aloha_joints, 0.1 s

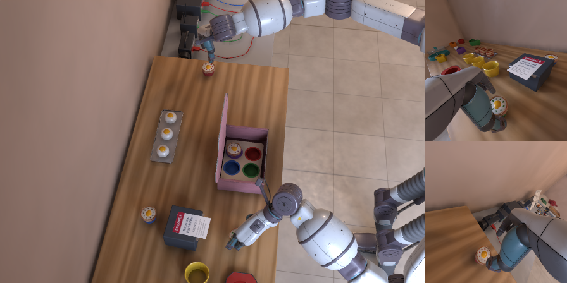R joints 94 41 -83 66 -135 83 -90, 899 -444 125, -1 0 -100, 48 -88 -1, 41, tips 22 16 154, 21 100 155, 9 54 93. L joints 36 37 -25 113 5 -94 92, 701 312 47, 29 -17 -94, -51 -86 0, 47, tips 21 -12 153, 21 -104 155, 8 -54 93. Torso joints 524. Base. Camera 696 956 1582, 7 -55 -83, -99 -12 -1
[0.631, 0.639, -0.436, 1.966, 0.095, -1.634, 1.614, 0.39, 0.021, -0.012, 0.153, 0.021, -0.104, 0.155, 0.008, -0.054, 0.093, 1.635, 0.724, -1.453, 1.152, -2.354, 1.457, -1.574, 0.35, 0.022, 0.016, 0.154, 0.021, 0.100, 0.155, 0.009, 0.054, 0.093, 0.524, 0.000, 0.000, 0.000]

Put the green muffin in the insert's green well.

[0.629, 0.638, -0.437, 1.964, 0.093, -1.630, 1.615, 0.39, 0.021, -0.012, 0.153, 0.021, -0.104, 0.155, 0.008, -0.055, 0.093, 1.634, 0.724, -1.453, 1.152, -2.354, 1.457, -1.574, 0.35, 0.022, 0.015, 0.154, 0.021, 0.101, 0.155, 0.009, 0.054, 0.092, 0.524, 0.000, 0.000, 0.000]
